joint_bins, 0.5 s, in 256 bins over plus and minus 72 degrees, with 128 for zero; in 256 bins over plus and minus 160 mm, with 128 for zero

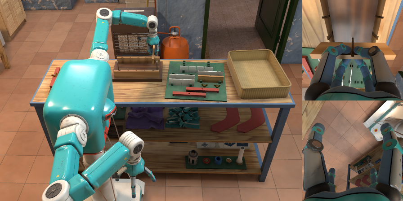R joints 22 97 1 130 108 -100 -43, 298 -402 212, 0 0 -100, 0 100 0, 126, tips 0 -73 123, 72 0 123, 0 72 123, -72 0 123. L joints 69 114 -79 98 -72 78 134, 325 613 165, 0 1 -100, -71 70 0, 13, tips 0 13 123, 14 0 123, 0 -14 123, -14 0 123. Torso joints 418. Base. Camera 431 -1109 1240, -6 75 -65, 100 5 -4

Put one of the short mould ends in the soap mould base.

127 128 128 128 128 128 128 255 128 128 128 128 128 128 128 128 128 128 128 128 122 126 124 130 126 116 130 0 128 128 128 128 128 128 128 128 128 128 128 128 128 128 128 128
